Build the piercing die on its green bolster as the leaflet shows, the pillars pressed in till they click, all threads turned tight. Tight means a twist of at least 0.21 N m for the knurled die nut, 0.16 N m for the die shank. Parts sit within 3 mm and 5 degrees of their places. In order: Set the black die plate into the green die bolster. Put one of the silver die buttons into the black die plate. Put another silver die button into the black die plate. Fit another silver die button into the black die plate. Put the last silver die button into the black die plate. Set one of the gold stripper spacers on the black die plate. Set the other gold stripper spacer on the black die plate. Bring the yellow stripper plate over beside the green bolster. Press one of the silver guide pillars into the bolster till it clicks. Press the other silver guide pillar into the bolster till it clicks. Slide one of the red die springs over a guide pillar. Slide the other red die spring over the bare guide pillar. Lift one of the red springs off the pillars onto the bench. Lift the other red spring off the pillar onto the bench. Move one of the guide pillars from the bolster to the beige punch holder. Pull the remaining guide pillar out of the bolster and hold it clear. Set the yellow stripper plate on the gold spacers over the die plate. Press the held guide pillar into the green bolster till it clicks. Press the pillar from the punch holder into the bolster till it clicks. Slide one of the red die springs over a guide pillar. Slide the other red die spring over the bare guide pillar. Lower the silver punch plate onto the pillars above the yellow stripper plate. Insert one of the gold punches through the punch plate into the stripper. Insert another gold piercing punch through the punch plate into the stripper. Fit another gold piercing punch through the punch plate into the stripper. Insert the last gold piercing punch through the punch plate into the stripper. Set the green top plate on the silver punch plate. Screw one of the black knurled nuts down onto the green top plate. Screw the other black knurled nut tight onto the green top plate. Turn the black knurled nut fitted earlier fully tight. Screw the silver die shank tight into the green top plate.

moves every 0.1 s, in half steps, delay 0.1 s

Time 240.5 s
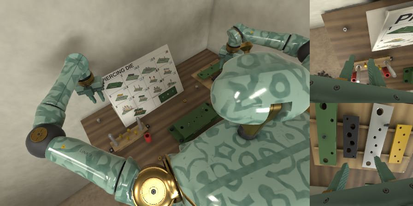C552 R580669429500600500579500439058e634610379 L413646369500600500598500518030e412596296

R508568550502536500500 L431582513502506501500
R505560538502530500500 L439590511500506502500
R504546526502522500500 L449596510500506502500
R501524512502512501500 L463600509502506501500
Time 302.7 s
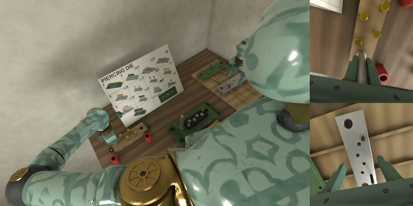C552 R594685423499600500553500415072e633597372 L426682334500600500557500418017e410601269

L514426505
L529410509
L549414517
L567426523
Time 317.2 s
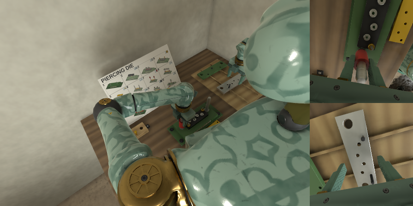C552 R594685423499600500553500415072e633597372 L511679352499600500557500418029e446609324

hold
hold
hold
L500502500500500500513
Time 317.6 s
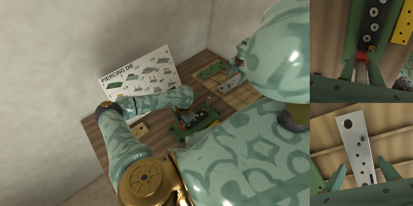C552 R594685423499600500553500415072e633597372 L511681352499600500557500418029e446610324

L500496500
L498474499
L490448494
L467438483e462462487
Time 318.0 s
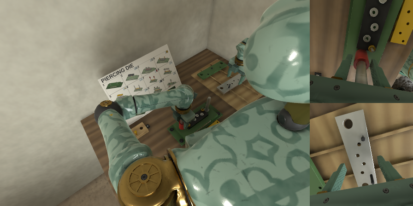C552 R594685423499600500553500415072e633597372 L511679352499600500557500418042e446609324

L440442471e440464465
L419460462
L409478456
L407490455
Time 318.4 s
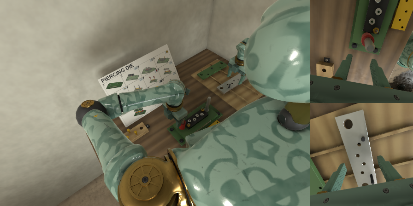C552 R594685423499600500553500415072e633597372 L499667346499600500557501418042e434601317

L405496455500500500504
L405502455
L404506453
L405510455
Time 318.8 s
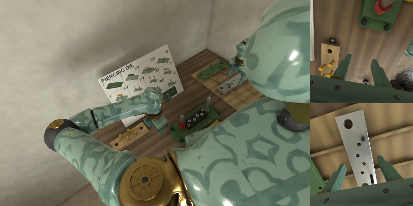C552 R594685423499600500553500415072e633597372 L479666337500600501557501418046e419599298

L407512455
L407514457
L407518457
L407520457
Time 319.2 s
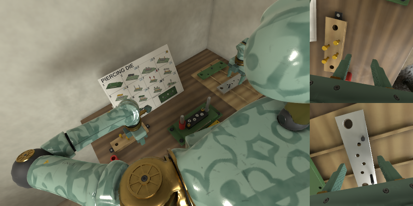C552 R594685423499600500553500415072e633597372 L459669328500600501557501418046e410597276

L407522457
L410526458
L414528459500500500500
L430528465
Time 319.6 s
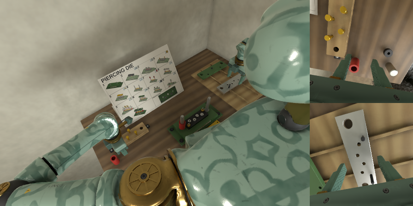C552 R594685423499600500553500415072e633597372 L438674319500600501557501418046e409594258

L451528475
L474518488
hold
hold
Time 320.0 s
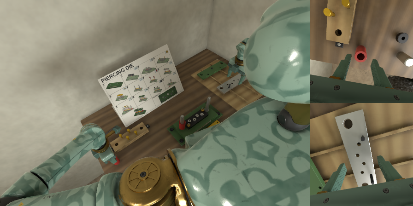C552 R594685423499600500553500415072e633597372 L427680314500600501557501418046e409593251

hold
L502516500
L502532500
L500544500
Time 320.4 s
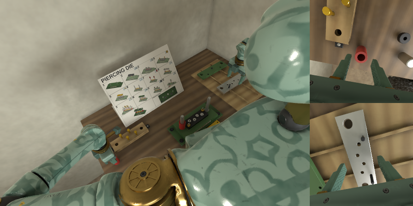C552 R594685423499600500553500415072e633597372 L427682314500600501557501418046e409593251

L500546500
L500530500
L502510500500500500460
L500498500500500500460
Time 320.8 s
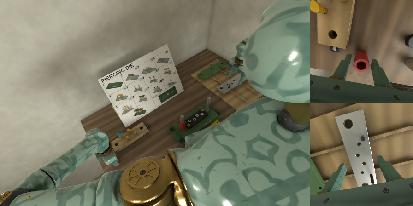C552 R594685423499600500553500415072e633597372 L427690314500600501557501418046e409597254

L500496500500500500463
hold
L502494500
L509480504
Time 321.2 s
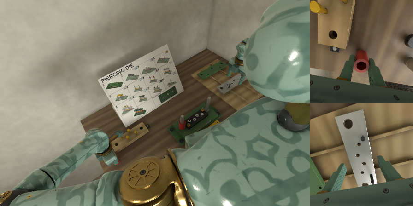C552 R594685423499600500553500415072e633597372 L427689314500600500557500418030e409597255

L521462509
L544450522
L568444535500500500500
L581444544
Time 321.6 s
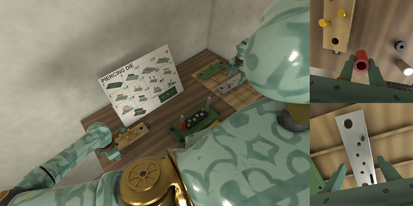C552 R594685423499600500553500415072e633597372 L434681317500600501557501418030e409596255

L583450544e499502566
L585452543
L585454543
L587458545
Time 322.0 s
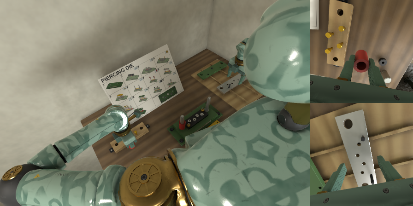C552 R594685423499600500553500415072e633597372 L452670327499600501557501418030e409596269

L587460547
L587460547
L587460547
L589462546
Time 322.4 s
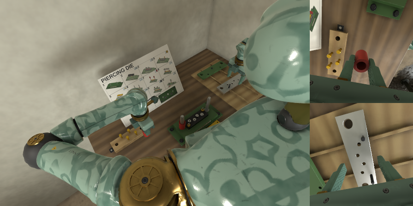C552 R594685423499600500553500415072e633597372 L471661337499600500557501418030e414596289

L589464546
L589466546
L587468547
L589468546
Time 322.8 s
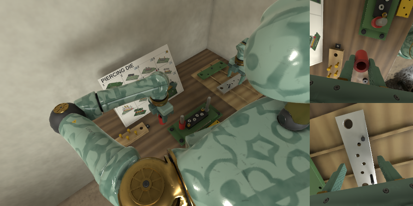C552 R594685423499600500553500415072e633597372 L488655345499600500557500418030e425592310

L589468546
L590472548
L592474548
L592478548
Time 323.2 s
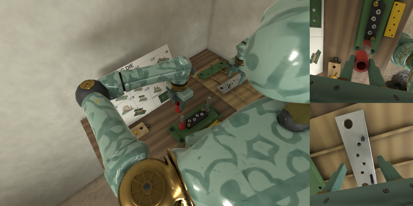C552 R594685423499600500553500415072e633597372 L510648357499600500557500418030e442587326

L592480548
L592484550
L592492550
L590506550
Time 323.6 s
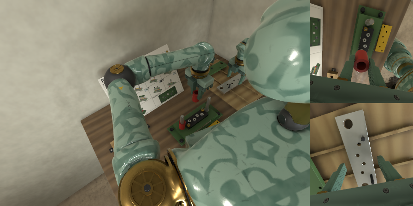C552 R594685423499600500553500415072e633597372 L527644366500600500557500418030e462583336

L583520546
L559534533
L533540519
L512530507
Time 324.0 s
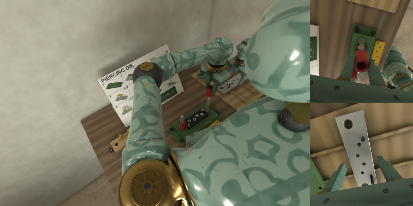C552 R594685423499600500553500415072e633597372 L546649375500600500557500418030e482587340

hold
hold
hold
hold
hold
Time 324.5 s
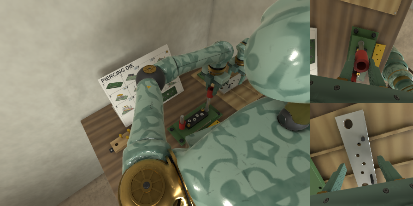C552 R594685423499600500553500415072e633597372 L546652376500600500557500418030e484590340

hold
L498500500
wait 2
L500498498
hold
L500504498
L500514498
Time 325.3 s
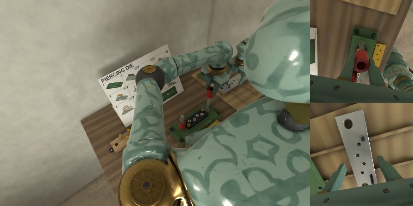C552 R594685423499600500553500415072e633597372 L546652376500600500557500418030e484590340

L501520498
L501518498
L501518498
L500522498
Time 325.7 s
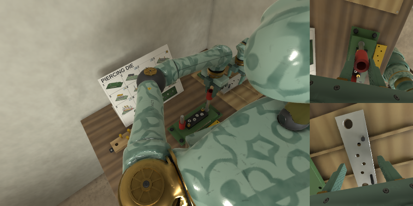C552 R594685423499600500553500415072e633597372 L546655376500600500557500418030e484592339

L500534500
L500550500
L500560498
L500562498
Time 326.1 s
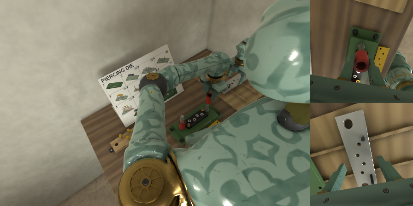C552 R594685423499600500553500415072e633597372 L546665376500600500557500418030e485597339

L500564500
L500564498
L500550498
L500528498
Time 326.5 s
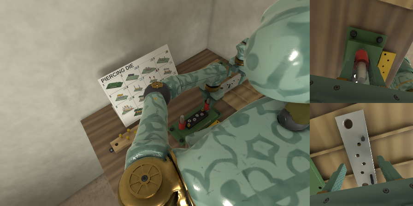C552 R594685423499600500553500415072e633597372 L546678376500600500557500418030e487606337

L500510498
hold
hold
R498516500 L500498498500500500512
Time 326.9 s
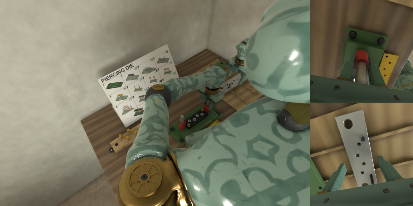C552 R594685423499600500553500415072e633597372 L546681376500600500557500418030e488608336

R498534500502500500500 L500494498
R498540499 L498470500
R500536500 L496442499500502500500
R500522500 L484420494500504502500
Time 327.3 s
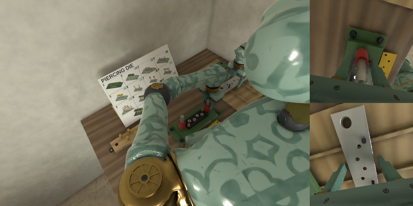C552 R593692423499600500553501415072e631600372 L546677376500600500557500418042e487607337

R500508498500500500460 L469408489500506500500
R500498500500500500460 L444416481500508500500
R500496500500500500460 L422434474500508500500
R500496500500500500490 L404458470498506500500
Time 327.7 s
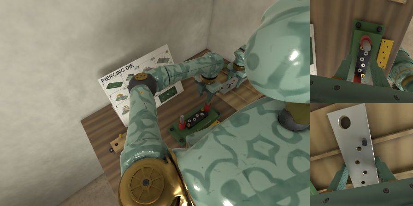C552 R594694423499600500553501415058e630602372 L539661374500600501553501415042e476596338

R500492498500500500490 L397478467498506500486
R498474499500500500490 L395496464498508500500
R495450495 L395508464498508500500
R484422483502498500500 L394516462498506500500e409516448
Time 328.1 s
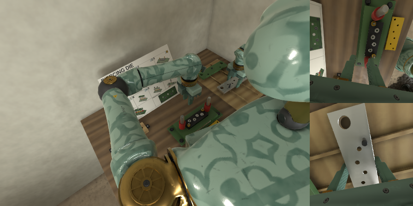C552 R594692423499600500553500415058e631601372 L516655367500600501548501412028e455592333

R474402467 L394522462498506500500e414522441
R460404454 L396526463500508500500e420524435
R452416446 L399530465500508502500
R446428437498498500500 L399534465499506502500
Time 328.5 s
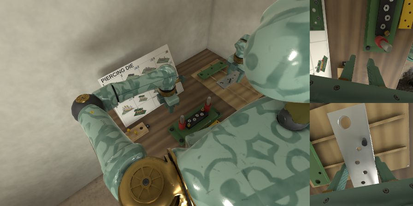C552 R587674416500600501554501416058e637591371 L493660359501600501544501410028e436596320

R443436434 L399536465498506500500
R438444429 L401538464500508500500
R437450427 L403540466500508500500
R435454425500498502500 L404542468500506500500
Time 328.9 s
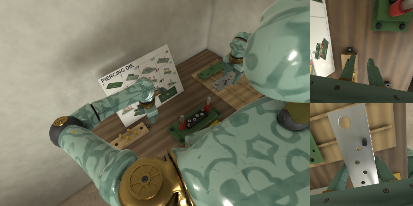C552 R577664404500600501554500416058e637586371 L474667353500600501539501408028e422600304

R434458423 L406542469500506502500
R432462422500498500500 L422536474500506502500
R434468423 L441528479500504500500
R432472422498498500500 L469514489500502500500
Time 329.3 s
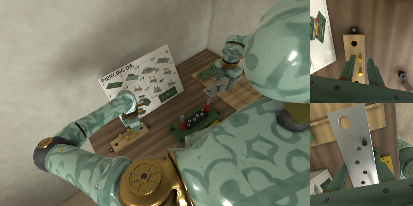C552 R563656388500600501555501417058e632583373 L455676348500600501535501406028e415603289

R434476421 L491502496
R433482419
R433488419500496500500
R431496420
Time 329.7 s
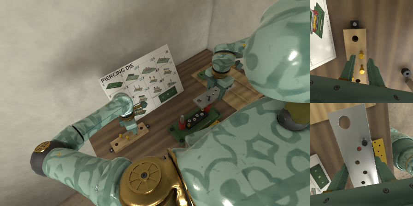C552 R547653370500600501556500417058e619582378 L451678346500600501534501406028e414603286

R434506423
R451518442
R470524462499498502500
R488516482
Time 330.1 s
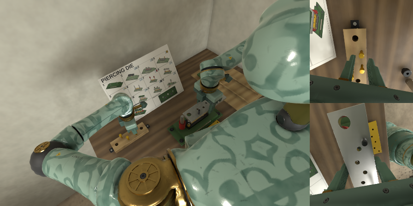C552 R535656356501600501557500418058e602585380 L451678346500600501534501406028e414603286

R497502495
hold
L500500498
R499496502
R481510525
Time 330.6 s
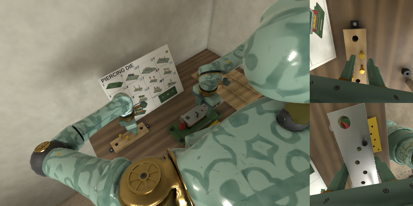C552 R534659355500600500557500418058e600588380 L451678346500600501534501406028e414603286

R468522547
R474516537
R491504513502500500500
R500500498
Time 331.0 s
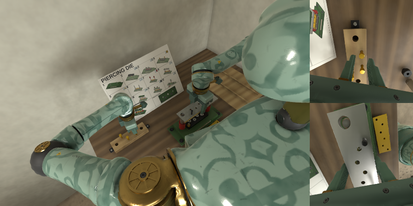C552 R529663362500600500557500418058e597590380 L451678346500600501534501406028e414603286

R501502498
R502510500
R500520500
R501542498
